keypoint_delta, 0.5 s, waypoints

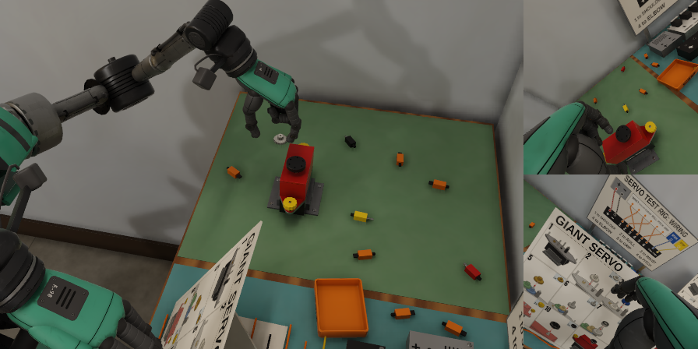R -179 592 300, 0 100 0, 98 0 -22, 96, tips 15 -12 123, 21 106 124, 4 106 125, -13 107 122, -28 104 102. L 13 668 736, 0 100 0, -98 0 21, 29, tips 15 -16 124, 15 -77 125, 7 -43 74, -10 -40 66, -21 -39 59. Base. Camera 1645, -1 72 69, 100 1 0

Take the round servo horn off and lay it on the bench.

R500500500 L519526498505499499496499501t500500500i500500500m500500500r500500500l501500501
